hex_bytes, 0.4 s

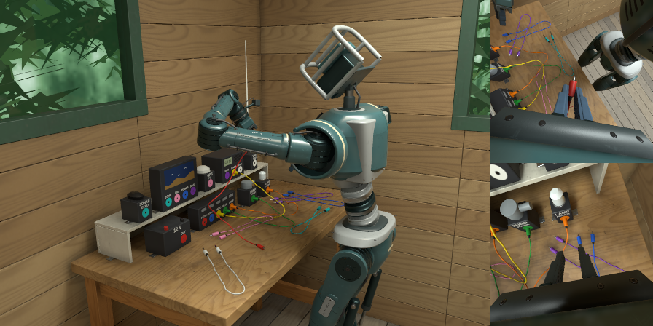R 213 579 2035, -42 86 27, 54 0 84, 27. L 43 365 1624, 52 84 14, 26 0 -97, 12. Base. Camera 1559, -1 26 97, 100 3 0

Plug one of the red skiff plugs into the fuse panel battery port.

800800800800800800C2297F86B2E0B9E995338FFF800800800
